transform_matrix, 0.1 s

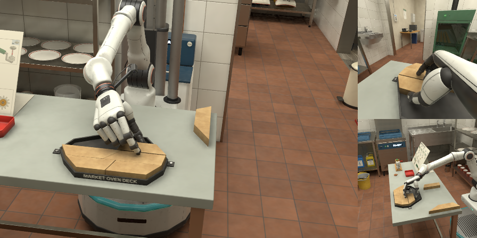R 793 57 44, 24 58 -78, 97 -8 24, 41, tips 21 23 177, 21 109 178, 9 62 105, -14 57 93, -30 56 84. Base. Camera 1934 143 730, -89 2 -46, -1 100 7
matrix: -0.074 0.967 0.244 0.793 0.809 -0.085 0.582 0.057 0.583 0.241 -0.776 0.044; gripper: 0.041; thumb: 0.021 0.023 0.177; index: 0.021 0.109 0.178; middle: 0.009 0.062 0.105; ring: -0.014 0.057 0.093; little: -0.030 0.056 0.084
base: 0.000 0.000 0.000

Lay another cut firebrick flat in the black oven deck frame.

matrix: -0.080 0.966 0.246 0.793 0.809 -0.081 0.582 0.057 0.582 0.245 -0.775 0.059; gripper: 0.038; thumb: 0.021 0.026 0.177; little: -0.030 0.056 0.085
